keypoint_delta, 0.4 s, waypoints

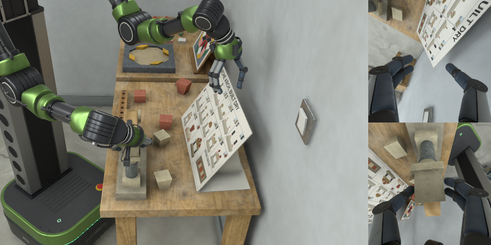R -114 810 897, -5 80 59, -100 0 -8, 58, tips 0 -38 145, 12 37 146, -12 37 146. L 183 645 1011, 10 94 -31, 87 7 48, 65, tips 0 42 146, 12 -40 147, -12 -40 147. Base. Camera 1772, 4 62 78, 100 -7 0

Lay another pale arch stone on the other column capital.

R500490491505500501496500500t500498500i500502500m500502500 L492513502496504514490502507t500500500i500500500m500499500 B500500500
